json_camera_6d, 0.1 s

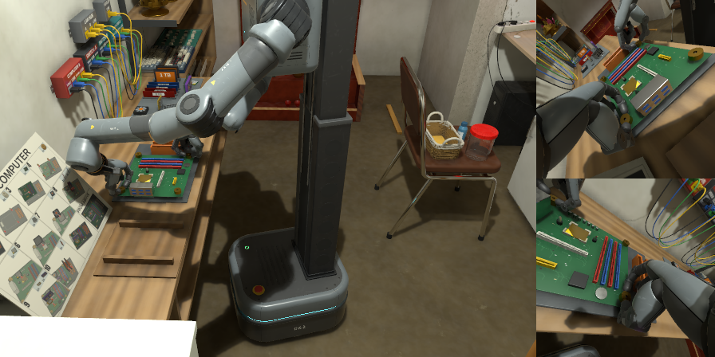R -263 -75 1512, 1 80 61, -93 -22 30, 6, tips 17 31 107, 25 63 109, 6 45 65, -14 43 58. L -444 35 1363, 0 80 60, -20 59 -78, 7, tips 18 -29 107, 25 -62 109, 6 -44 67, -13 -42 60. Base. Camera 872, 0 -80 -60
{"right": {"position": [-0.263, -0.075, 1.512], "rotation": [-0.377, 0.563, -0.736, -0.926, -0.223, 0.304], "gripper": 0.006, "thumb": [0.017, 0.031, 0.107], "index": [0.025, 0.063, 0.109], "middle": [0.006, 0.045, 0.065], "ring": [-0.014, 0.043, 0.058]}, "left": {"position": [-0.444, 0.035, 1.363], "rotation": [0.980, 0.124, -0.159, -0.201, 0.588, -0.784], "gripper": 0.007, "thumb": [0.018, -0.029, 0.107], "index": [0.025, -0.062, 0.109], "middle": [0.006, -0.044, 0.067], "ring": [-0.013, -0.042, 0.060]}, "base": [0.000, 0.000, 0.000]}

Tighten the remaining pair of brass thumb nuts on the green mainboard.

{"right": {"position": [-0.263, -0.075, 1.512], "rotation": [-0.379, 0.563, -0.734, -0.925, -0.224, 0.306], "gripper": 0.007, "thumb": [0.017, 0.030, 0.107], "index": [0.025, 0.064, 0.109], "middle": [0.006, 0.045, 0.066], "ring": [-0.013, 0.042, 0.058]}, "left": {"position": [-0.445, 0.035, 1.363], "rotation": [0.978, 0.129, -0.166, -0.210, 0.587, -0.782], "gripper": 0.006, "thumb": [0.018, -0.031, 0.107], "index": [0.025, -0.063, 0.109], "middle": [0.006, -0.044, 0.065], "ring": [-0.013, -0.043, 0.058]}, "base": [0.000, 0.000, 0.000]}
